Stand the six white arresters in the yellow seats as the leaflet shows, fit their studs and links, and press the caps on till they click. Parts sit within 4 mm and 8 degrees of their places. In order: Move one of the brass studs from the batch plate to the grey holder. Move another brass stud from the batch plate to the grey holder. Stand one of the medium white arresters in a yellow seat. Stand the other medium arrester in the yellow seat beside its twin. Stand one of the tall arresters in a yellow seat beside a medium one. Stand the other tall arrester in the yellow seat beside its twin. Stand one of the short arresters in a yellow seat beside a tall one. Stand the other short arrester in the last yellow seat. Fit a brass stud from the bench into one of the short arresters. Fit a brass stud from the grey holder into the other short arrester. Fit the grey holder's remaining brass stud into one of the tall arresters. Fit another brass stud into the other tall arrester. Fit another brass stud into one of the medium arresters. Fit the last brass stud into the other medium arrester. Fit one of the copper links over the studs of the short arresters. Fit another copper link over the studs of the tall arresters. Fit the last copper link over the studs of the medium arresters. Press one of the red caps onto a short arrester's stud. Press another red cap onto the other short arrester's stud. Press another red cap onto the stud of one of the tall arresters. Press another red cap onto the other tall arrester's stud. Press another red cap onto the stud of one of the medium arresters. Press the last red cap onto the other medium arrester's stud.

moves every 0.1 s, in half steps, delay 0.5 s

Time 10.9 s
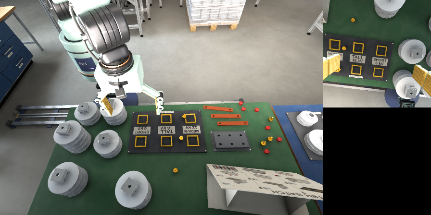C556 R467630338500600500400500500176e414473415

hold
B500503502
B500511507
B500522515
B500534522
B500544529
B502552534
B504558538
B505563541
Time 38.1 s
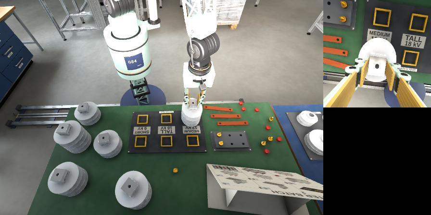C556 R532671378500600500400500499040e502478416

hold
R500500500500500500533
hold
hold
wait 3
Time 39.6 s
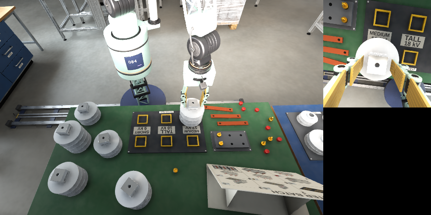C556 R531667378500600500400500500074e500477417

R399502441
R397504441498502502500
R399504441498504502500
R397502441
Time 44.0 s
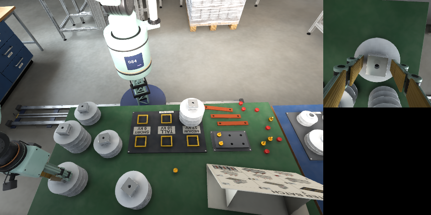C556 R382673289500600500400500509074e401507372

hold
R500496500
R504470501
R511438504
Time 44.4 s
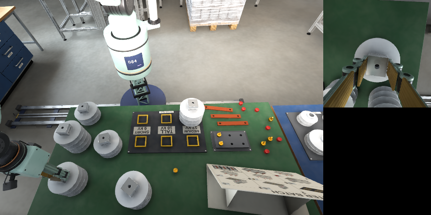C556 R382673289500600500400500509048e401506372

R533408511
R555394518
R579408525500498502500
R591426531
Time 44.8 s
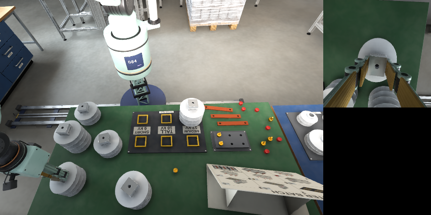C556 R382673289500600500400500509041e401506372

R602446535
R602452537503498497500
R602454537
R602456537502498498500
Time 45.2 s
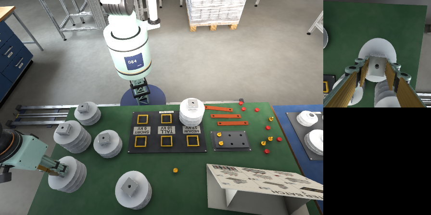C556 R390656292500600500400500509040e406496378

R604458536
R604456536502498498500
R604462536503496497500
R606466536
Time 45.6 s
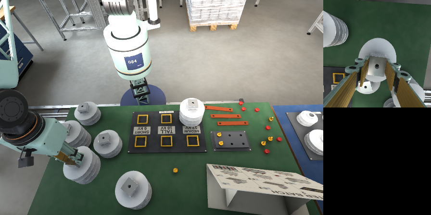C556 R411646299499600500400499508040e419484386

R607474538
R609478537500498500500
R609486539
R609490537502498498500
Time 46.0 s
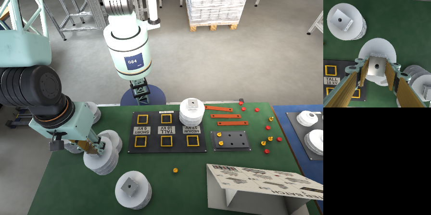C556 R432639307499600499400499507040e431476394

R609494537
R607498538502498498500
R609500537502498498500
R609500539502498498500
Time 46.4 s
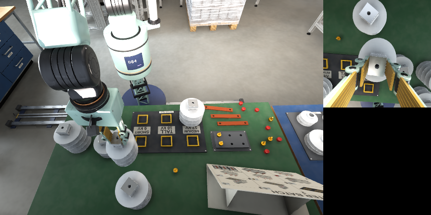C556 R455636314498600499400498505040e443471400

R609498537502498498500
R607500538
R607500538502498498500
R607502540
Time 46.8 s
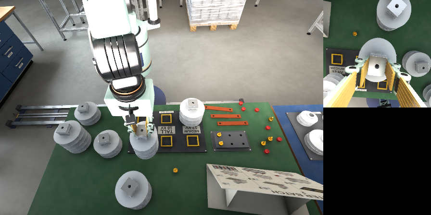C556 R477637322499600499400499504040e456470404

R607508538502498498500
R602518537500496498500
R591540531
R574558527
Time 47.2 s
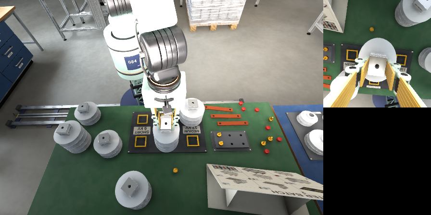C556 R500638330499600500400499503040e468470408

R549568518
R529566510503498497500
R511554504
R504544499
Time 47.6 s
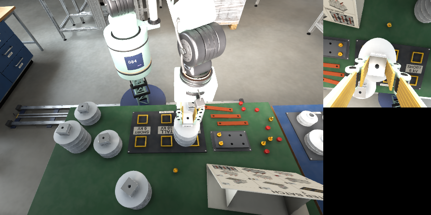C556 R522643338499600499400499501040e482473410

R498526500
R498514500
hold
hold
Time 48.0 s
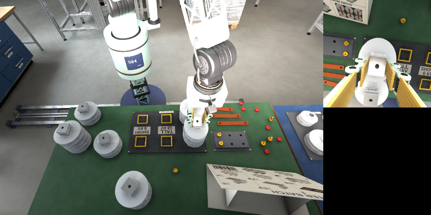C556 R532658341499600500400499500040e492481406

R500492500
hold
R500494500
R500504500
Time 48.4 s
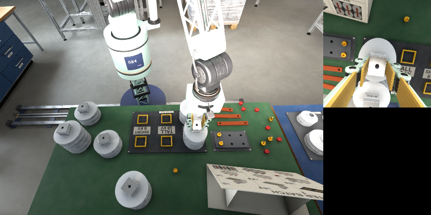C556 R532664341500600500400500500040e494486402

R500516500
R498520502
R498516502
R500508500
R500504500
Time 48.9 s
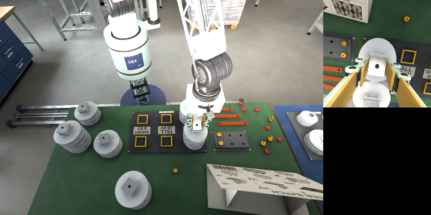C556 R532665341500600500400500500040e495486402

R500498500
hold
hold
R500492500
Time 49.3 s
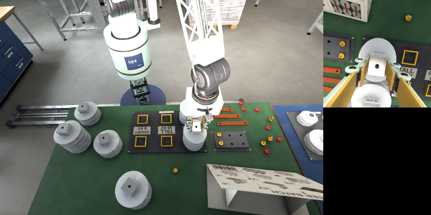C556 R532670342500600500400500500040e496489400

hold
hold
hold
hold
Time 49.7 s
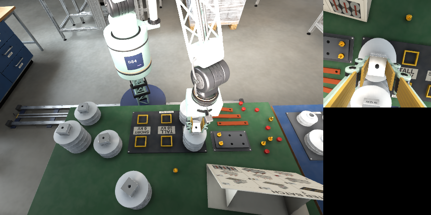C556 R532671341500600500400500500040e496490399

hold
hold
hold
R500500500500500500534
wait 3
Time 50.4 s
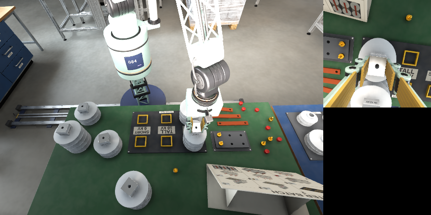C556 R532671341500600500400500500040e496489399

hold
hold
R498494502
R498470500
R495442495
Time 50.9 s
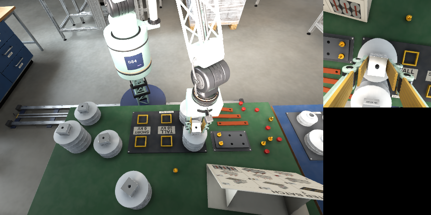C556 R532670341500600500400500500057e496489399

R477424479500506500500
R456426461500512500500
R436444443502518500500
R426466433502518500500
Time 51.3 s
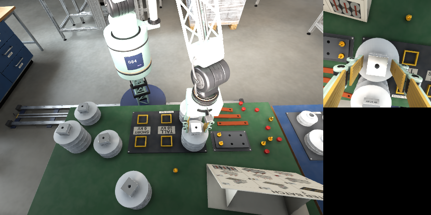C556 R532670342500600500400500500075e496489400

R419486422502520502500
R417494422500520502500
R417498422498520502500
R416498425498518502500
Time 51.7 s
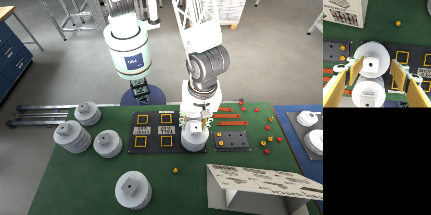C556 R526655336500600499400500505075e489481404

R416498425498518502500
R417500422498520502500
R417498422496520501500
R418498424496520501500
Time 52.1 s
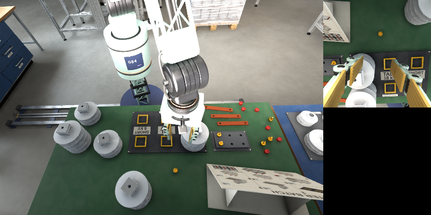C556 R509651320501600501402501520075e478482397

R416498425497520503500
R420498426498518502500
R422502427498518502500
R426502433497518503500
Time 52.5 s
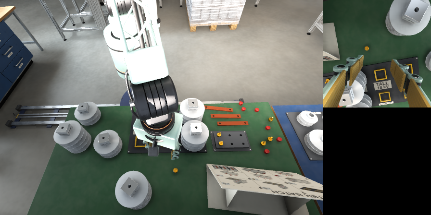C556 R492651305501600501406500533075e467487389

R438506444497514503500
R454510457496510501500
R472512474496506501500
R484512485497504503500
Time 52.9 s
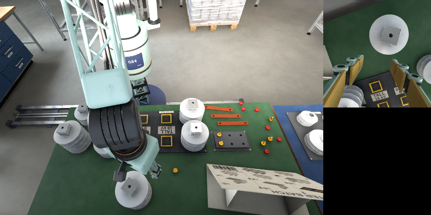C556 R475650289501600502411500546075e457493381

hold
hold
R502498502498500500500
hold
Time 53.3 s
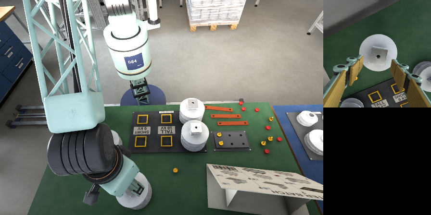C556 R463652278501600502416500554075e450500374

R500508500
R500532500500502500500
R500558500500504500500
R502562500
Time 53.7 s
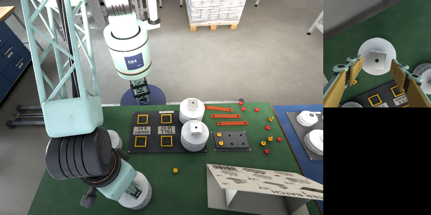C556 R462653277500600500417500555075e449502373

R500544502
R500520500
hold
hold
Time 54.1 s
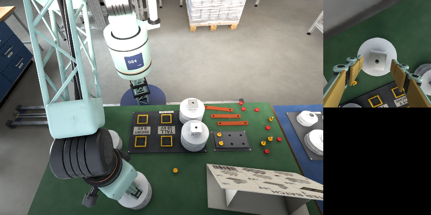C556 R462657277500600500417500556075e449502372

hold
R500500500500500500460
R500500500500500500460
R500500500500500500460
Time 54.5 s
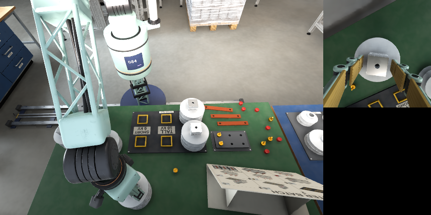C556 R462665277500600500418500557075e450507369

R500500500500500500460
hold
hold
R502494502
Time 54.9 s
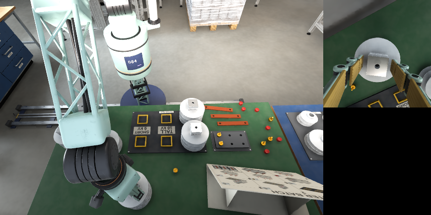C556 R462665277500600500418500557074e450507369

R503470503
R507440513500498500500
R518412533500490500500
R529400555498484500500
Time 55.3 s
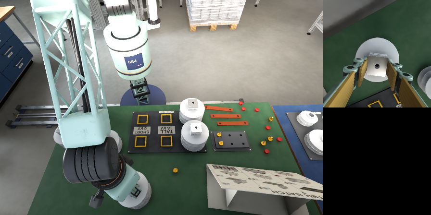C556 R462665277500600500417500556046e450507369

R539418575500480500500
R545438584500480500500
R549456592504480499500
R548460594506480501500
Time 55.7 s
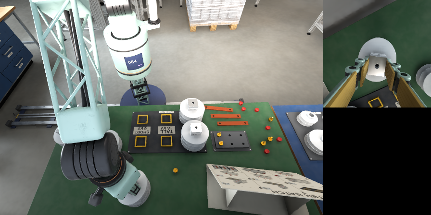C556 R463659279500600500417500555040e450505371

R548462596508478500500
R549468593504480501500
R550466595504480499500
R549466593504480501500
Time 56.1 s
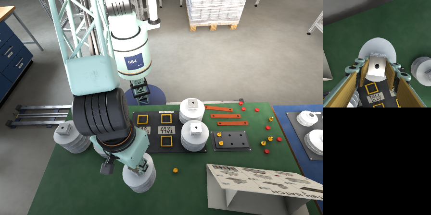C556 R471646294500600497410501543040e453488385

R548474594506480501500
R547490592506480501500
R543518581504480499500
R533540566504482501500
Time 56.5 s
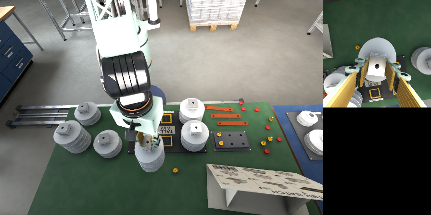C556 R481640314500600497404501529040e459476397

R522554542506484501500
R512554524508486500500
R506548507504490499500
R502536502500492500500
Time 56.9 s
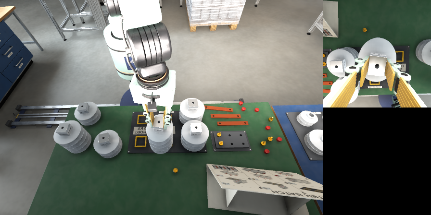C556 R491638333500600498401500515040e464467410

R500518502
R500506502502496500500
R500498500502498500500
hold
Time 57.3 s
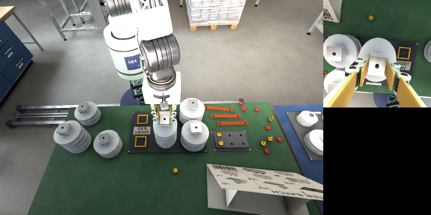C556 R495651341500600500400500503040e470470408

hold
hold
hold
R500492500
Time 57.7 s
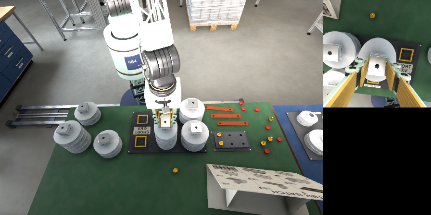C556 R496657342500600501400500499040e471474404

R498502500
R498514500
R498518502
R500514500
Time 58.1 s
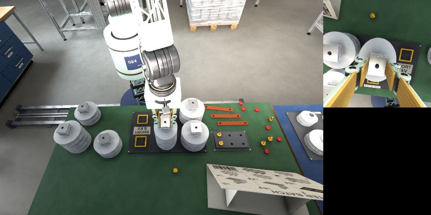C556 R496657341500600500400500499040e471474404

R500508500
R500504502
hold
hold
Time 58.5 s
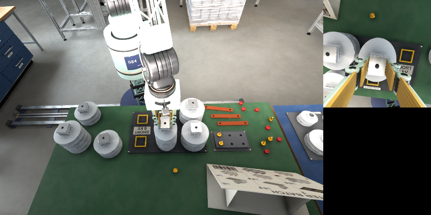C556 R495660341500600499400500500040e472475402

hold
R500490500500500500500
hold
hold
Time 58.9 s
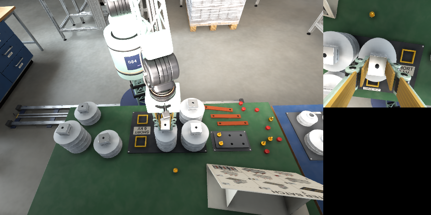C556 R496663341500600500400500500040e473478400

hold
hold
R500500500498500500533
hold
R500500500500500500500
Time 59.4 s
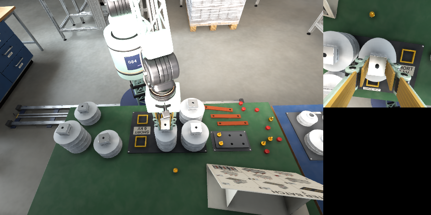C556 R496663342500600500400500500040e473478400

hold
hold
hold
hold
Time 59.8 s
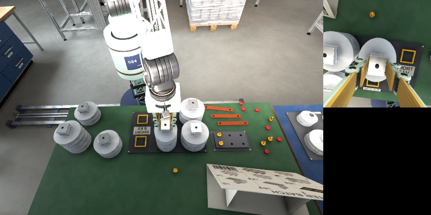C556 R496663341500600500400500500040e473478400

hold
hold
hold
R498492500
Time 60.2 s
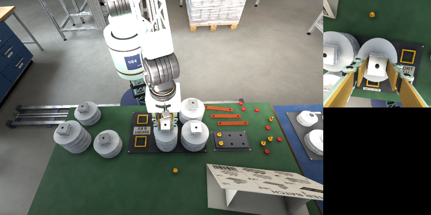C556 R496663341500600500400500500057e473478400

R498466500
R488438501
R461424500
R430432499
R405456499
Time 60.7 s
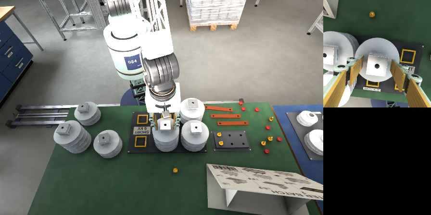C556 R496663341500600500400500500074e473478400

R391478500502502502500
R385496497502502502500
R383504499
R383506499
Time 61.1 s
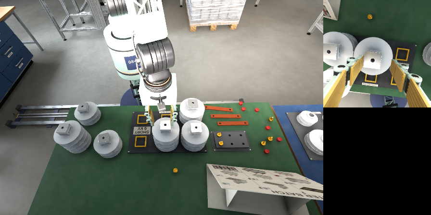C556 R490650341500600499400500500074e468471406

R383506499501502504500
R383506499
R383506497
R383504497
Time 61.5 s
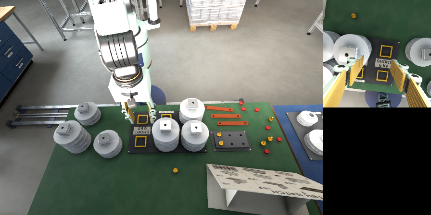C556 R468646341501600500400501500074e454466409

R385504499499502504500
R383506499
R383506499
R383506497501502504500
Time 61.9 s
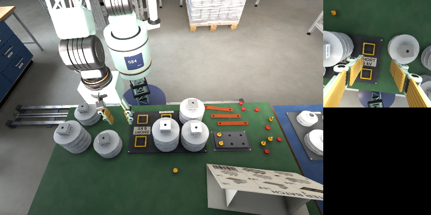C556 R444647341502600500400502501074e440465408

R383506499
R381506500
R383508499
R387508499
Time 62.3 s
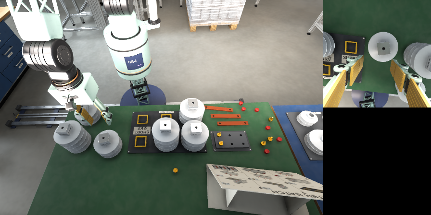C556 R420648341502600499400502502074e426465407

R397510498
R414512499
R434516498499502506500
R459516499
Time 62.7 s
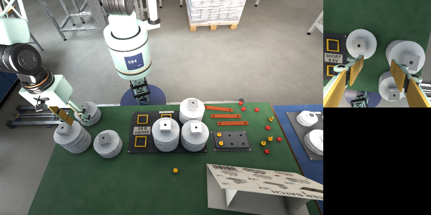C556 R396649341502600500400502502074e411467407

R480512500
R492508500
R498504500500500502500
hold
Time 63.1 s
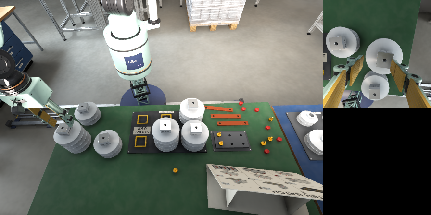C556 R376651340502600500400502503074e398470406

hold
R502530500
R502558500
R502566498
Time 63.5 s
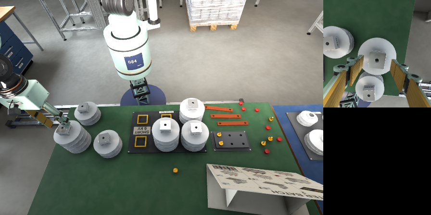C556 R372653341500600500400500503074e395472405

R502546500
R500522502
R500508500
hold
hold
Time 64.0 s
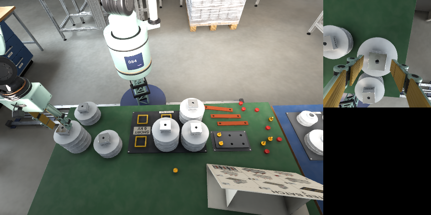C556 R372659340500600500400500503074e394475401

R500502500500502500460
R500500500500502500460
R500500500500500500460
R500500500500498500467
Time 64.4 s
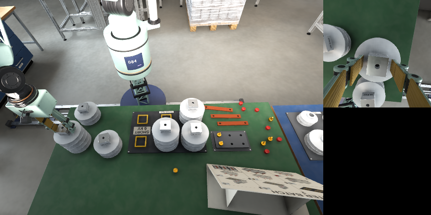C556 R372665341500600500400500503074e393479398

R500500500
hold
R502494500
R504470501
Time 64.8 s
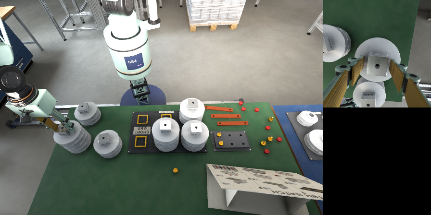C556 R372665341500600500400500504062e393479398

R511436504
R526402506
R541390511
R557386516
